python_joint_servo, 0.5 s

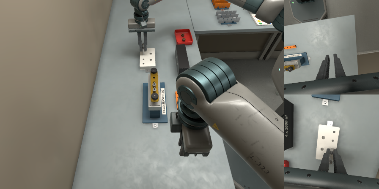R joints 100 45 -101 82 -82 88 -53, 687 -343 69, 0 0 -100, 100 0 0, 13. L joints 122 48 -102 102 113 -97 53, 564 285 240, 0 0 -100, 0 100 0, 16. Torso joints 551. Base. Camera 647 477 729, 5 -61 -79, -100 -1 -5
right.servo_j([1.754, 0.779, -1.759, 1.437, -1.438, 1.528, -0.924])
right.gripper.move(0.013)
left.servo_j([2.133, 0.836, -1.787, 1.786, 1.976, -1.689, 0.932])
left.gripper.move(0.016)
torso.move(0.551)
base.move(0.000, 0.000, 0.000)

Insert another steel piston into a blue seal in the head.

right.servo_j([1.918, 0.725, -1.725, 1.375, -1.332, 1.693, -0.921])
right.gripper.move(0.000)
left.servo_j([2.133, 0.836, -1.787, 1.785, 1.977, -1.689, 0.932])
